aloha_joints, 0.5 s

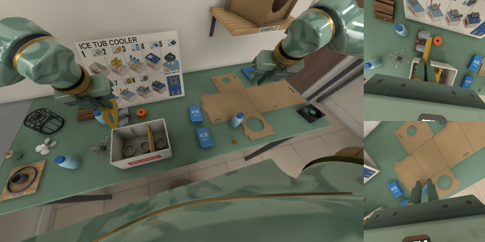R joints 121 85 -105 133 -135 105 38, 414 -380 213, 30 -12 -95, -39 -92 -1, 15. L joints 104 42 -89 124 -134 106 47, 458 145 205, 27 -2 -96, -3 -100 2, 3. Torso joints 297. Base. Camera 153 -18 516, 50 -15 -86, -28 -96 0
[1.814, 0.736, -1.561, 2.160, -2.338, 1.850, 0.813, 0.03, 2.111, 1.475, -1.837, 2.314, -2.353, 1.829, 0.662, 0.14, 0.297, 0.000, 0.000, 0.000]

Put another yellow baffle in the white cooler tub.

[1.811, 0.737, -1.562, 2.152, -2.339, 1.845, 0.808, 0.00, 2.107, 1.467, -1.839, 2.308, -2.353, 1.825, 0.667, 0.14, 0.297, -0.088, -0.029, -0.001]
